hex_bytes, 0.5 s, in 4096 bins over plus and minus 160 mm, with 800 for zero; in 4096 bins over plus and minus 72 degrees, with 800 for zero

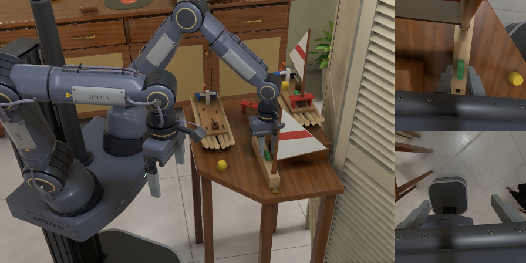R -94 686 769, 0 100 0, -42 0 -91, 110. L 189 913 1123, 1 99 -10, -99 0 -15, 26. Base. Camera 990, -2 59 80, 100 4 0

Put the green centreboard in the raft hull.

8008008008008008000007E780188A800800800FFF800800800
